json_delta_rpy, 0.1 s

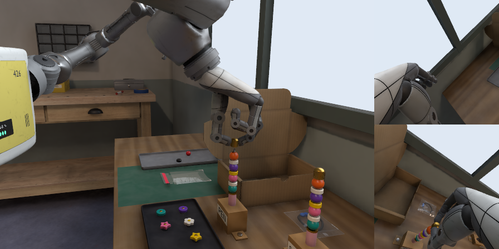R 658 -194 170, 0 0 -100, 100 0 0, 2, tips 17 37 122, 19 63 124, 7 48 70, -11 46 62. L 548 460 338, 0 0 -100, -100 0 0, 104, tips 9 10 133, 25 -112 135, 6 -113 135, -11 -113 131. Camera 559 -678 323, 2 97 -23, 100 -2 0

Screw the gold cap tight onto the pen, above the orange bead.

{"right": {"position": {"x": 0.1, "y": -0.1, "z": -2.8}, "grip": 0.00}}
